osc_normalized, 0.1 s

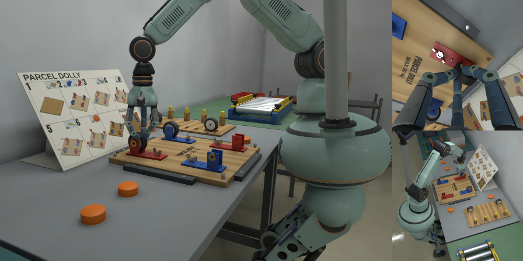R 429 325 885, 0 1 -100, 100 4 0, 13, tips 0 -8 145, 16 9 146, -15 8 146. Base. Camera -85 1037 1114, 41 -88 -24, -90 -43 2

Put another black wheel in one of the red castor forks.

[-0.001, -0.004, 0.002, 0.000, 0.000, 0.000, 1.00, 0.000, -0.009, 0.005, 0.044, 0.015, 0.019, -0.044, 0.015, 0.019, 0.000, 0.000, 0.000]
